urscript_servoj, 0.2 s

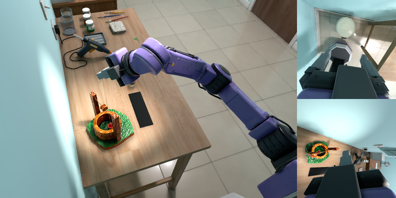R joints 123 69 93 80 21 111 111, 566 -581 383, 56 -52 -64, 29 -61 74, 0. L joints 141 -9 45 70 6 -91 73, 499 -54 192, 0 0 -100, 0 -100 0, 94. Torso joints 582. Camera 616 -86 881, -25 -57 -79, -94 33 5
servoj([2.1522, 1.2056, 1.6204, 1.3957, 0.3697, 1.9423, 1.9372]) # right
rq_move(255) # right
servoj([2.4646, -0.1592, 0.7781, 1.2243, 0.0982, -1.5837, 1.2824]) # left
rq_move(0) # left
set_torso([0.582])

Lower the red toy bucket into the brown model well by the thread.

servoj([2.1223, 1.2414, 1.6186, 1.4435, 0.3831, 1.9165, 1.9769]) # right
